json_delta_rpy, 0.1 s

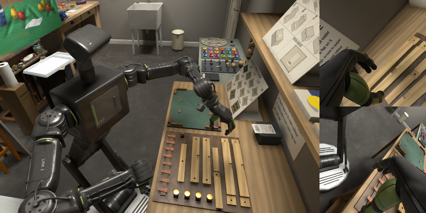R 347 -98 154, 0 1 -100, -62 78 0, 96, tips 15 -12 123, 21 106 124, 4 106 125, -13 107 122, -28 104 102. L 543 254 246, -1 0 -100, -98 -18 1, 49, tips 15 -15 124, 24 -79 126, 6 -80 125, -10 -41 66, -21 -39 59. Base. Camera 707 -465 926, -45 65 -61, 83 55 -3

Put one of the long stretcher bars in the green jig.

{"left": {"position": {"x": 17.4, "y": 3.2, "z": -21.2}, "rotation": {"roll": -0.1, "pitch": -0.1, "yaw": 1.9}, "grip": 0.25, "thumb": {"thumb_x": 0.0, "thumb_y": 4.1, "thumb_z": 0.1}, "index": {"index_x": 0.2, "index_y": -1.1, "index_z": -0.3}}}
